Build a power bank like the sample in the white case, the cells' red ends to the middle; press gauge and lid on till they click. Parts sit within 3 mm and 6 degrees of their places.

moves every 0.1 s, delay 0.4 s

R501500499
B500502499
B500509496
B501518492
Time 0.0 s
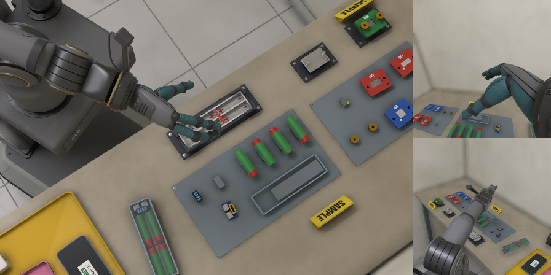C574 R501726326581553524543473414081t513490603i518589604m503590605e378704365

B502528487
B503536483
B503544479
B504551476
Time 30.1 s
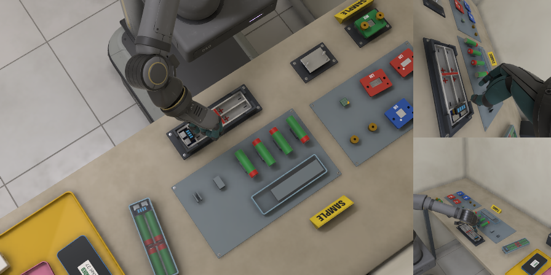C574 R504792334503598481594491467015t513520604i512559605m505536562e493734424

R526501483493462503500
R524504485494465503500
R520507487495470502500
R514507491497479502500
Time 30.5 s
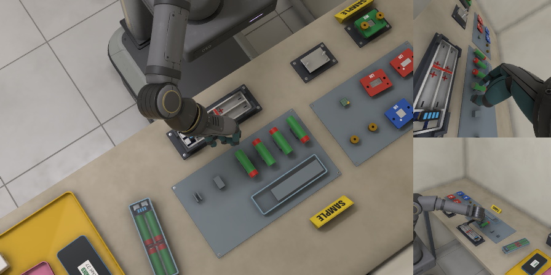C574 R514792328509596475599494515016t513520604i512559605m505536562e491740408

R507504495498489501500
hold
hold
hold
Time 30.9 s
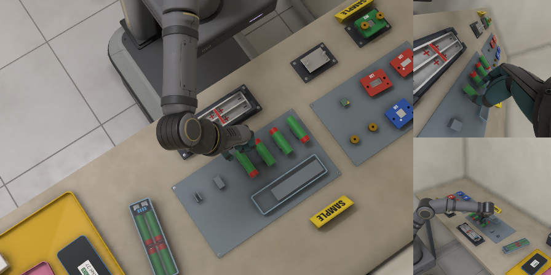C574 R521793323516595474586499551016t513520604i512559605m505536562e492747397

R502508498
R503515496
R504520495
R504519495
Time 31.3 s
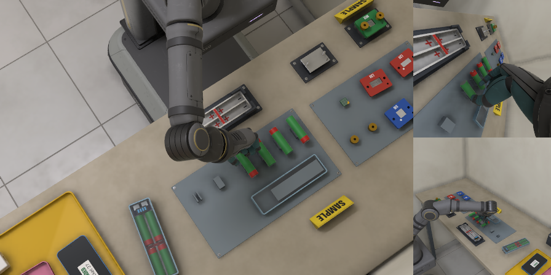C574 R523794322517595474583501556016t513520604i512559605m505536562e493748395

R503513496
hold
hold
R500500500
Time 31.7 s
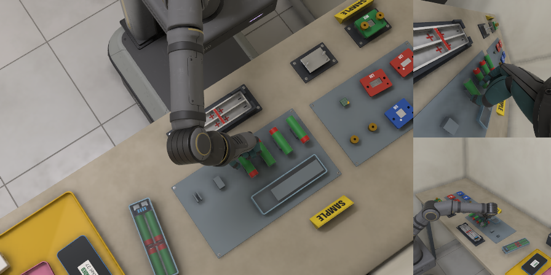C574 R524799321517595474583500556016t513520604i512559605m505536562e493749394

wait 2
Rt500504500i500495500
hold
Rt500504500i500495500
Rt500504500i501494500
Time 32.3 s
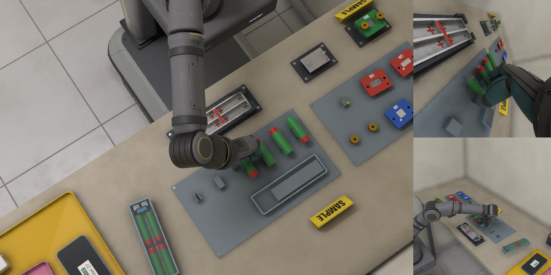C574 R524801321517595474583501556016t513520604i512559605m505536562e493750394

Ri501495500
Rt500503500i500498500
Rt500499500i500497499
Rt500504499i501493498m500500499
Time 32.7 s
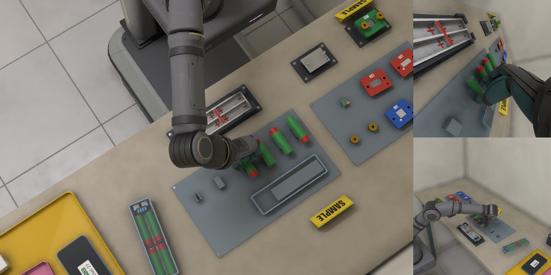C574 R524801321517595474583501556010t513523604i513555605m505536562e493750394

Rt500506498i501491497m500500497
Ri501492498
Rm500500497
R499498499m500500497
R499494500500502500500
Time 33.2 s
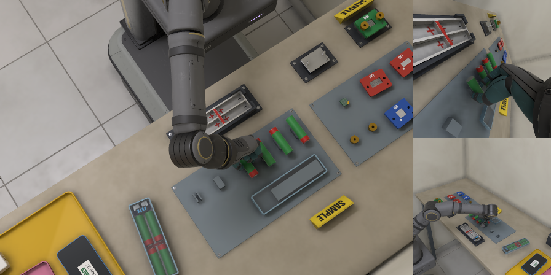C574 R524801321517595474583500556008t513524604i513553606m505536562e493750394

R500487500500507499500m500500497
R500481504501515499500
R499478511502525499500
R498480518502533498500m500501498
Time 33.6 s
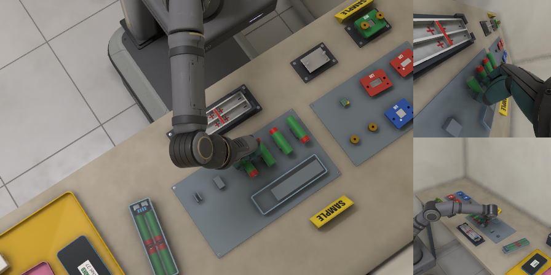C574 R524800321517595474583500556006t513525604i513552606m505537558e493750394

R497484524502538498500
R497490528502540498500
R496494530503541498500
R496497531503541498500
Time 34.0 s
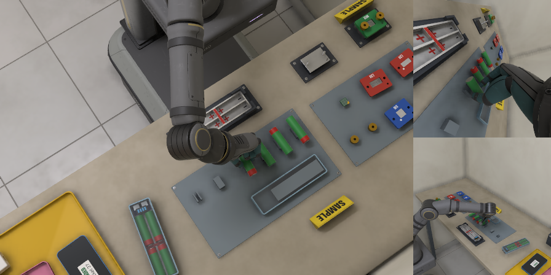C574 R524796322514595473589499545007t513525604i513551605m505537556e493746398

R496499531503541498500
R496500530502540498500
R496500530502540498500
R496501530502540498500
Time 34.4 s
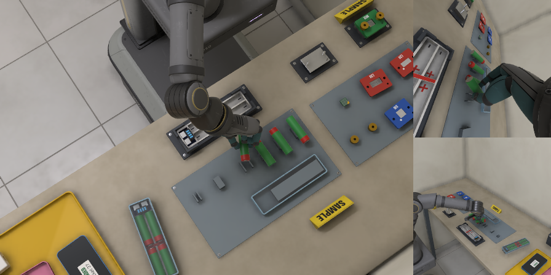C574 R523792329504596471600497504007t513525604i513551605m505538554e494736416

R496502529503540498500
R496507525503539498500
R497514518502535498500
R498516510501528498500
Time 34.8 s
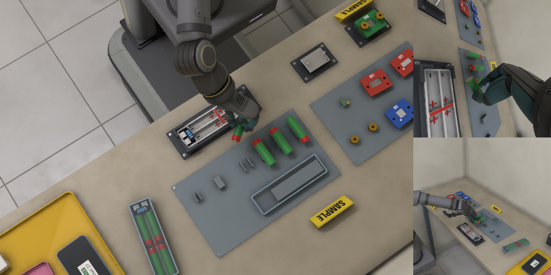C574 R521792339494596474592495460007t513525604i513551605m505538554e496732436

R499512504501517499500
hold
hold
hold
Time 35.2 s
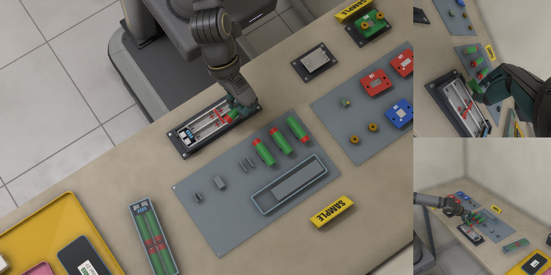C574 R519794349485597482564495423007t513525604i513551605m505538554e500734452

hold
R501502500
R502505500501500499500
R502507500
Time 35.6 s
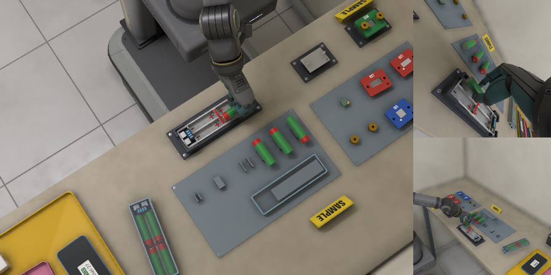C574 R519797349484597484555495417007t513525604i513551605m505538554e501734453

R501506500
R500504500
hold
R499501499
R498501498t501507499
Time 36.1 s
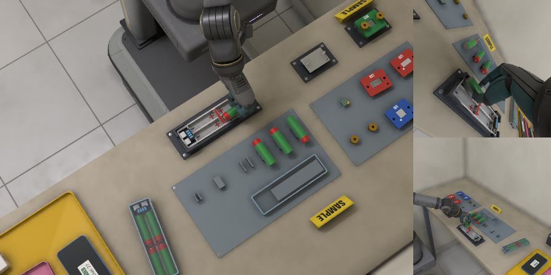C574 R519798350485598485555496417007t513525604i513551605m505538554e501734452

R499502498499500502500
R500502499497500504500
R501503500496500506500
R501503501495500506500
